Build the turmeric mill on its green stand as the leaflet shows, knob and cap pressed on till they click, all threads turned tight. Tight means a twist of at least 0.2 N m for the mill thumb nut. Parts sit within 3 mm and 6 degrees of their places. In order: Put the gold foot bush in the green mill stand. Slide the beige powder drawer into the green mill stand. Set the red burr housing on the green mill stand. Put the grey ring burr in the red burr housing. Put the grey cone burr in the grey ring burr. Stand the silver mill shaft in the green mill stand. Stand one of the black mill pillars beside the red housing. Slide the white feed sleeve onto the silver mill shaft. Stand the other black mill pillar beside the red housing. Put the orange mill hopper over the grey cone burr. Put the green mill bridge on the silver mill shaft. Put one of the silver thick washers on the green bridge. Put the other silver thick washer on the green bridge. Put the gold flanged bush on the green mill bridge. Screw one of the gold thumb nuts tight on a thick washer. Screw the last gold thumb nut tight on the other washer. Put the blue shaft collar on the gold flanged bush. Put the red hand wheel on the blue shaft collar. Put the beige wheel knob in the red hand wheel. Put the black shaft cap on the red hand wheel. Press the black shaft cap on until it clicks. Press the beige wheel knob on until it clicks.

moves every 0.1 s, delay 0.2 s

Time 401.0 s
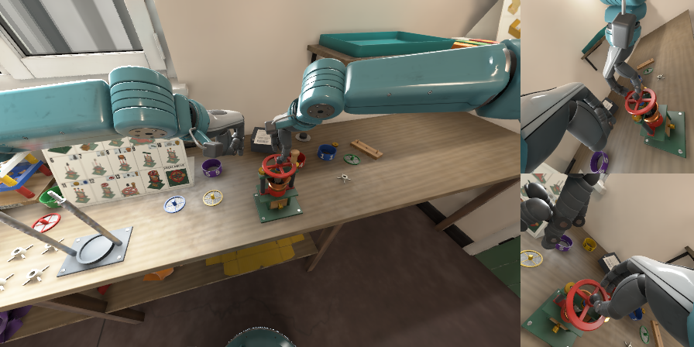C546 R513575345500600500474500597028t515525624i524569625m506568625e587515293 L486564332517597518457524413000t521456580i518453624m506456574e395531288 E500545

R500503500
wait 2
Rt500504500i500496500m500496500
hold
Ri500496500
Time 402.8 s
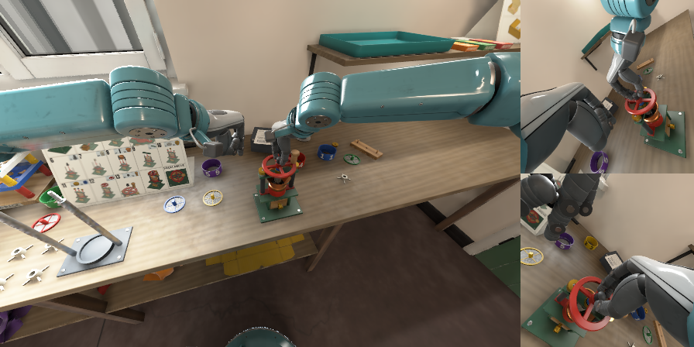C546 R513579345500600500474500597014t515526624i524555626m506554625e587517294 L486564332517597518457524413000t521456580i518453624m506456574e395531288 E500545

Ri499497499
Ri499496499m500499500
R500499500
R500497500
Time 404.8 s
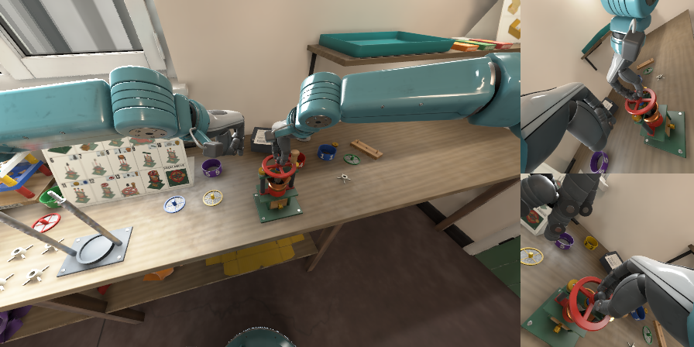C546 R513579345500600500474500597014t514526624i524556626m507554625e587517294 L486564332517597518457524413000t521456580i518453624m506456574e395531288 E500545

Rt500494500i500507500m500507500
Rt500496500i500511500m500511500
Rt501500500
Rt501503500
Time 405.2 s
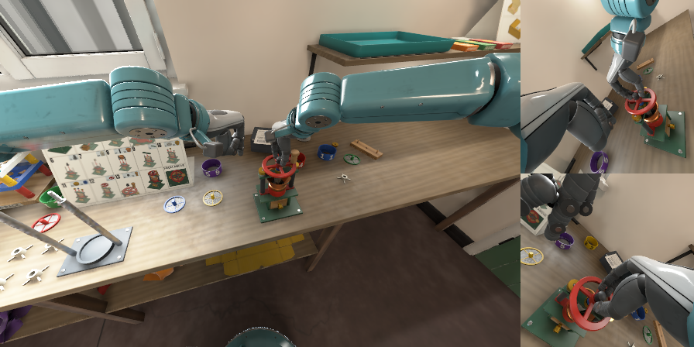C546 R513579345500600500474500597025t514522624i524562626m507561625e587517294 L486564332517597518457524413000t521456580i518453624m506456574e395531288 E500545

Rt501504500i500501499
Rt500503500
hold
hold
R500492500
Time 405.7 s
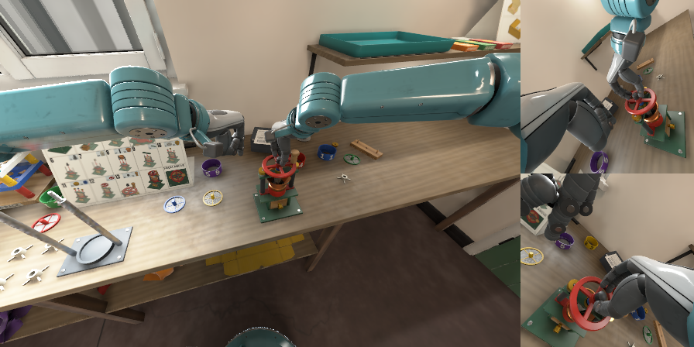C546 R513579345500600500474500597027t515525624i523567625m507567625e587518294 L486564332517597518457524413000t521456580i518453624m506456574e395531288 E500545

R501483500t500497500i500504500m500504500e500489496
R503477501t500495500i500506500m500506500
R507476501t500495500
R513479503499501500500
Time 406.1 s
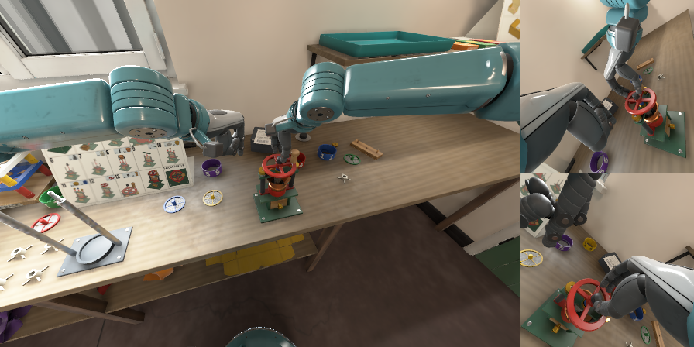C546 R513574345500600500474500597029t515525624i524569625m507569625e587515294 L486564332517597518457524413000t521456580i518453624m506456574e395531288 E500545

R519484504
R521491504
R519499503
R512510502
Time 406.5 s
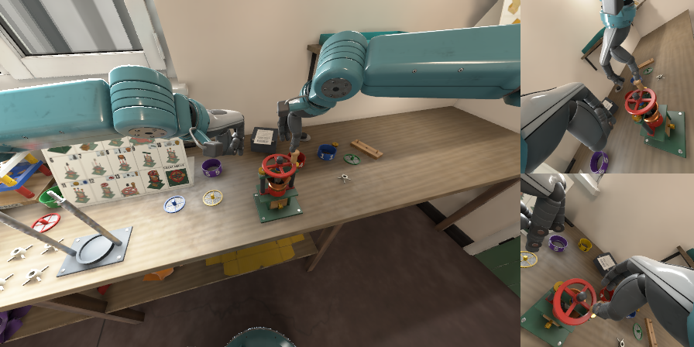C546 R520566346500600499475500597037t515521624i524573625m507573625e592512290 L486564332517597518457524413000t521456580i518453624m506456574e395531288 E500545

R506518502
R502523501e501506502
R501524500
R500522499
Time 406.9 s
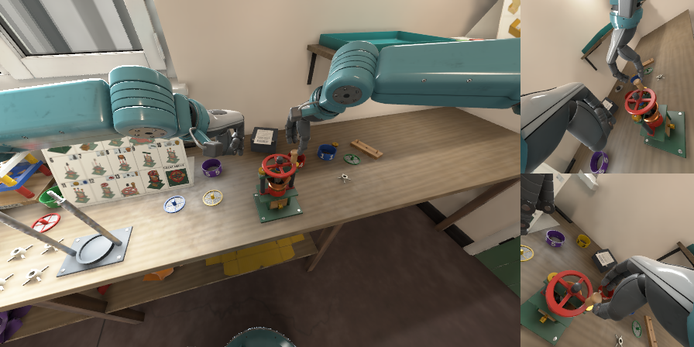C546 R524571347500600499475501597037t515521624i524573625m507573625e595515289 L486564332517597518457524413000t521456580i518453624m506456574e395531288 E500545

R500517500
R500509500
hold
hold
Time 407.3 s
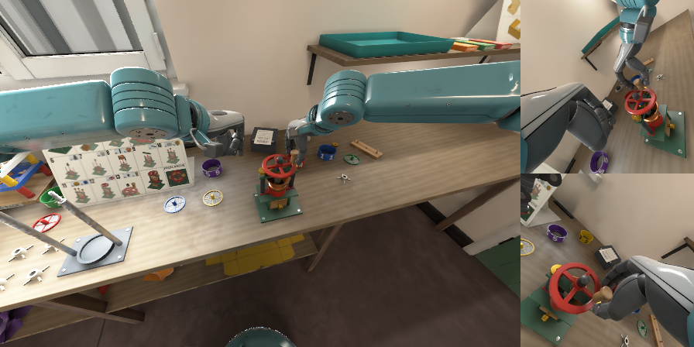C546 R524579347500600499475501597037t515521624i524573625m507573625e595518291 L486565332517597518457524413000t521456580i518453624m506456574e395531288 E500545

hold
hold
Rt500506500i500496500m500495500
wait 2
Rt500505500i500496500m500495500
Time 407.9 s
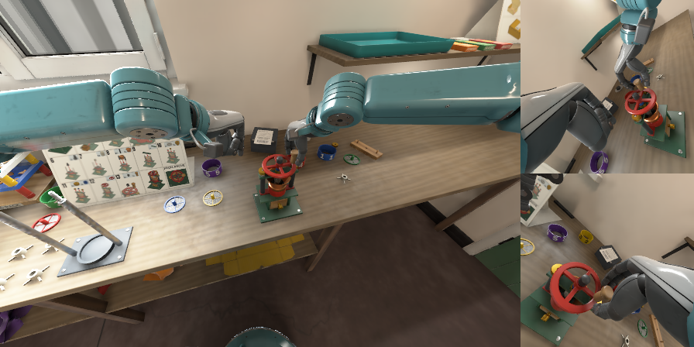C546 R524580347500600499475501597036t515521624i524572625m507572625e595519291 L486564332517597518457524413000t521456580i518453624m506456574e395531288 E500545

Rt500504500m500495500
Rt500504500i500497500m500495500
Rt500504500i500496500m500495500
Rt500504500m500495500
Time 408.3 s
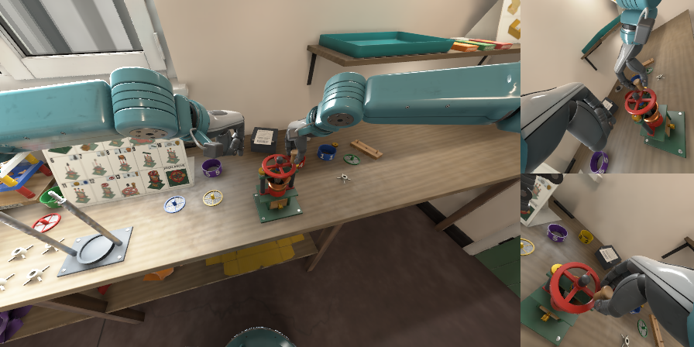C546 R524580347500600499475501597022t515529624i524567625m507565625e595519291 L486564332517597518457524413000t521456580i518453624m506456574e395531288 E500545

Rt500504500i500496500m500495500
Rt500504500i500496500m500495500
Rt500505500i500496500m500495500
Rt500499500i500496500m499500500
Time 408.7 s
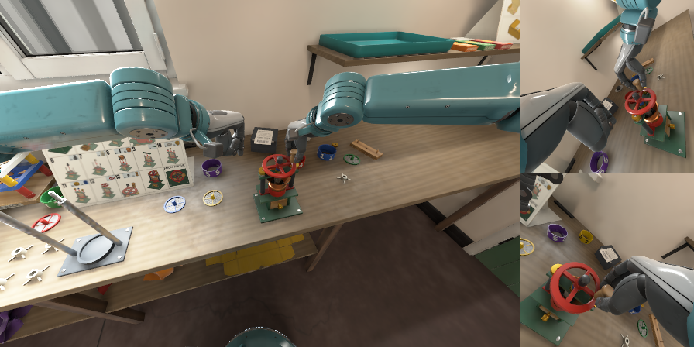C546 R524580347500600499475501597014t515533624i524563625m507560625e595519291 L486564332517597518457524413000t521456580i518453624m506456574e395531288 E500545

Rt500503499i500501500m500498499
Rt501507497i500499499m500497498
hold
R500499501t500506499
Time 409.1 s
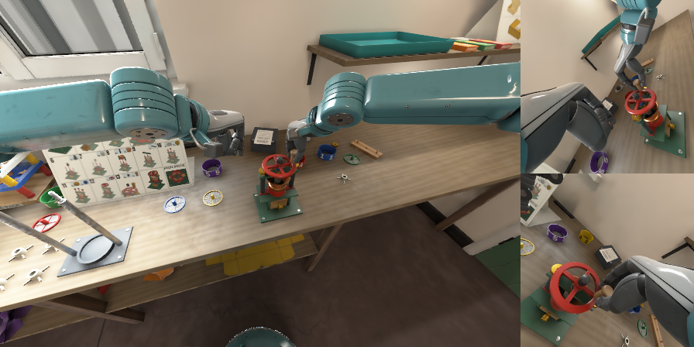C546 R524580347500600499475501597012t515532625i524560625m506558626e595519291 L486564332517597518457524413000t521456580i518453624m506456574e395531288 E500545

R500497501t500504499
R500496500
Rt500505499
hold
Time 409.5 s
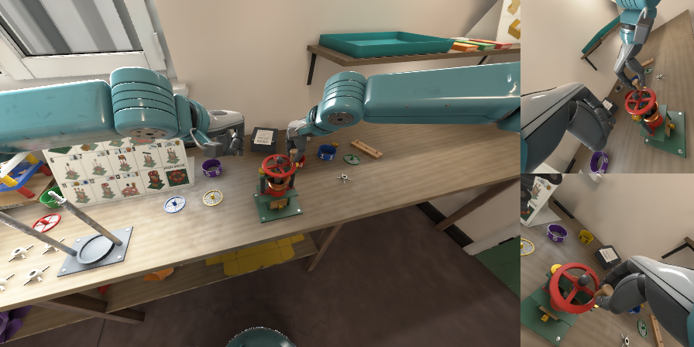C546 R524579347500600499475501597011t515534624i524561625m507558625e595518291 L486564332517597518457524413000t521456580i518453624m506456574e395531288 E500545

hold
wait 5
R500501500
R500503499
R500503499
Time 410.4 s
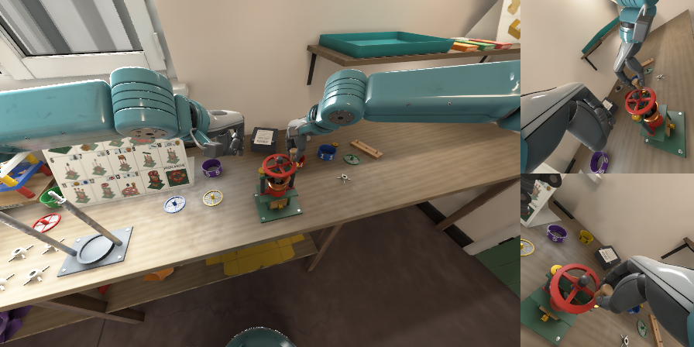C546 R524579347500600499475501597011t515534625i524561625m507558625e595518291 L486564332517597518457524413000t521456580i518453624m506456574e395531288 E500545

Rt500504499m500498499
Rt500501500i500499500m500499500
Rt500499500i500501500m500501500
Rt500499500i500502500m500501500
